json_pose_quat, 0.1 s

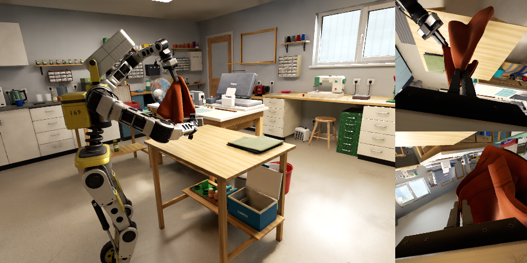R 564 7 253, 46 88 10, -89 46 -2, 7. L 480 82 478, 35 8 -94, -23 97 -1, 7. Base. Camera 86 -1297 549, 34 90 -27, 93 -36 -5
{"right": {"position": [0.564, 0.007, 0.253], "rotation": [0.637, -0.355, 0.570, 0.379], "gripper": 0.007}, "left": {"position": [0.480, 0.082, 0.478], "rotation": [0.179, -0.114, 0.977, 0.018], "gripper": 0.007}, "base": [0.000, 0.000, 0.000]}

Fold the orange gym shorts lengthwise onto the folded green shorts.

{"right": {"position": [0.566, -0.006, 0.259], "rotation": [0.621, -0.382, 0.578, 0.367]}, "left": {"position": [0.477, 0.081, 0.476], "rotation": [0.187, -0.114, 0.976, 0.015], "gripper": 0.006}}
